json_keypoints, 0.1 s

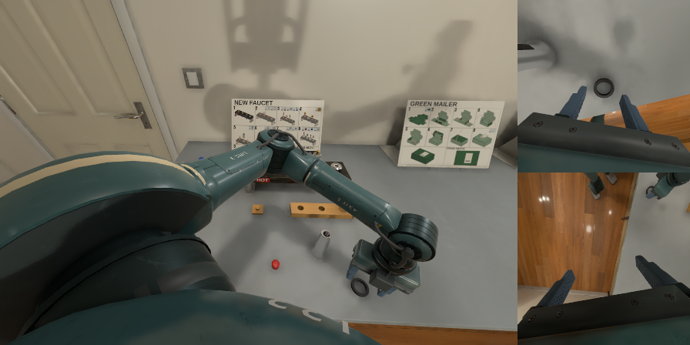R 418 -308 394, 0 1 -100, 42 91 1, 110. L 391 3 43, 0 0 -100, 26 -96 0, 60. Base. Head 47 40. Camera 87 62 533, 52 56 -64, 73 -68 0
{"right": {"points": [417.4, -308.9, 513.8, 390.3, -367.1, 393.4, 444.8, -249.1, 394.2]}, "left": {"points": [391.5, 3.3, 162.8, 401.7, -35.9, 42.9, 380.5, 41.6, 42.7]}, "base": [0.0, 0.0, 0.000], "head": [0.823, 0.700]}

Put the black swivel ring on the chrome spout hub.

{"right": {"points": [417.5, -308.9, 513.7, 390.4, -367.1, 393.3, 444.8, -249.1, 394.2]}, "left": {"points": [391.9, 2.9, 158.4, 402.2, -36.3, 38.6, 380.9, 41.2, 38.3]}, "base": [-0.1, 0.1, 0.000], "head": [0.821, 0.699]}
